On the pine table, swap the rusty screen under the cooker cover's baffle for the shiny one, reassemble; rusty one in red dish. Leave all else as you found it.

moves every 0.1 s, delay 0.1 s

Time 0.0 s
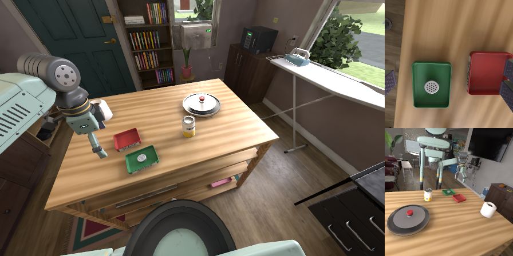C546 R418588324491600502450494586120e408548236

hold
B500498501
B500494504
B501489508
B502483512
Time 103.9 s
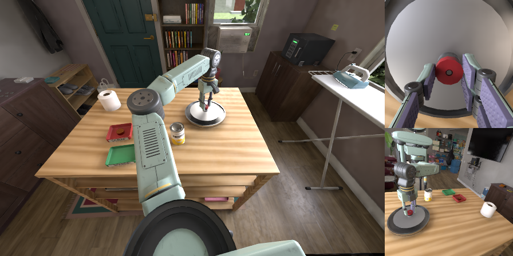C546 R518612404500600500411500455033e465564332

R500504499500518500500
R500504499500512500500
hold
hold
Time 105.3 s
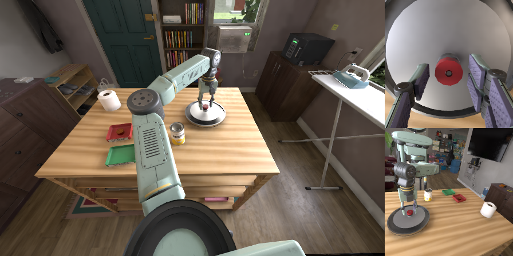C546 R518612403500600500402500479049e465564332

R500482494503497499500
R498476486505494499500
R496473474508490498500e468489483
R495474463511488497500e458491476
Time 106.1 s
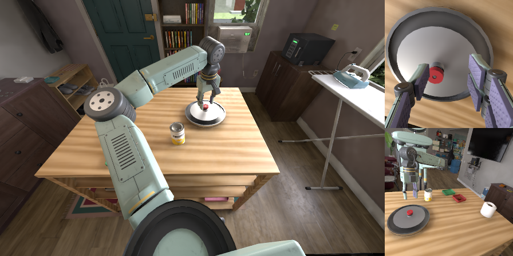C546 R516595384502598520410511458049e444556319

R497489477505493497500
R498492484503495498500
R499496491501497499500
R499498495501498499500
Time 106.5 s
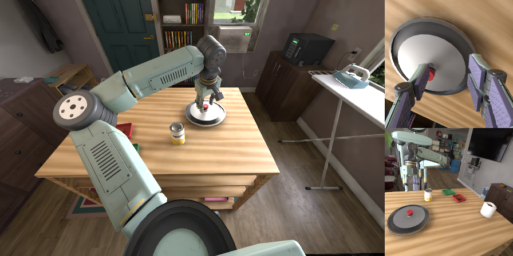C546 R515590373504595530415519451049e436553311

R500499498
R500499499
hold
hold
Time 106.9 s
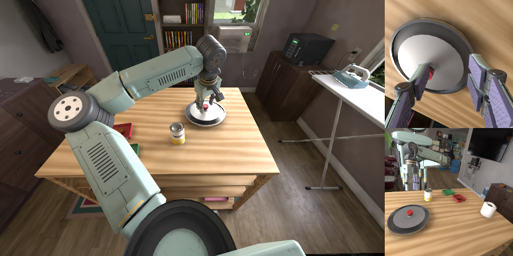C546 R515589372504595531416520449049e435553310

hold
hold
hold
hold
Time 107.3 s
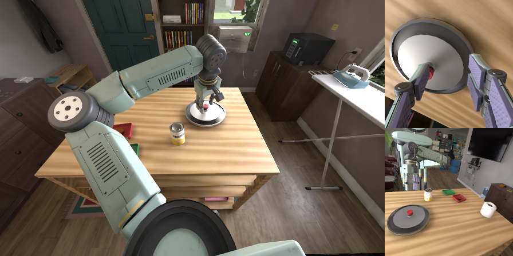C546 R514589372504595531416520449049e435553310

hold
hold
hold
hold
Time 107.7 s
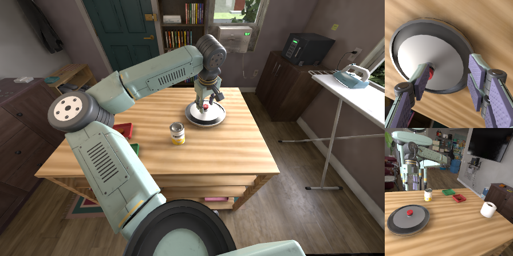C546 R514589372504595531416520449049e435553310

done
